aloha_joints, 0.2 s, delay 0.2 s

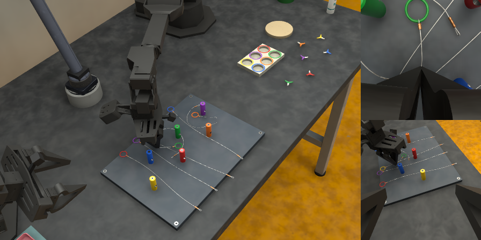R joints -4 -30 138 58 66 89, 306 -329 193, 30 76 -58, 91 -40 -6, 66. L joints 67 57 35 -3 85 -82, 303 -76 16, 7 -4 -100, 51 -86 7, 0. Camera 759 -598 819, -40 56 -72, 85 52 -7
[1.169, 1.000, 0.603, -0.049, 1.475, -1.429, 0.00, -0.072, -0.524, 2.413, 1.020, 1.147, 1.546, 1.00]

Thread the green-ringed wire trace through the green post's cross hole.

[1.164, 1.007, 0.593, -0.040, 1.475, -1.434, 0.00, -0.072, -0.524, 2.413, 1.020, 1.147, 1.546, 1.00]
